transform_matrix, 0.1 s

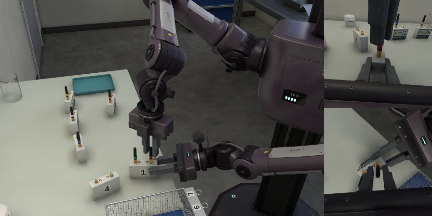R 433 -340 99, 0 0 -100, 0 100 0, 18. L 431 -335 39, 49 -85 -21, -87 -50 0, 25. Camera 1002 8 692, -73 -40 -56, -49 87 1
right matrix: -1.000 0.001 0.002 0.433 0.001 1.000 0.000 -0.340 -0.002 0.000 -1.000 0.099; gripper: 0.018
left matrix: 0.105 -0.866 0.488 0.431 -0.182 -0.500 -0.847 -0.335 0.978 0.000 -0.210 0.039; gripper: 0.025

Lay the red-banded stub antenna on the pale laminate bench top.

right matrix: -0.891 0.455 0.001 0.433 0.455 0.891 0.000 -0.340 -0.001 0.000 -1.000 0.100; gripper: 0.000
left matrix: 0.104 -0.866 0.488 0.431 -0.181 -0.499 -0.847 -0.335 0.978 0.000 -0.209 0.039; gripper: 0.000
